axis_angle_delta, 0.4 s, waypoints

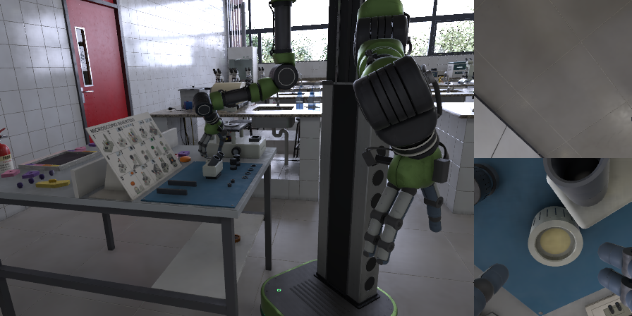R 314 -403 88, 5 -20 -98, 96 26 0, 73, tips 0 -46 146, 12 45 146, -12 45 146. L 443 594 175, 0 0 -100, -100 0 0, 126, tips 0 75 145, 12 -74 147, -12 -74 147. Base. Camera 889 856 438, -47 -84 -27, -87 50 -4

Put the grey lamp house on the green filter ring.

right position: 0.2 0.1 -0.3; rotation: -0.33 -0.94 -0.13 0.3; gripper: 7.4; thumb: 0.0 0.0 0.0; index: 0.0 0.0 0.0; middle: 0.0 0.0 0.0
left position: 0.0 0.0 0.0
base: 0.0 0.0 0.0
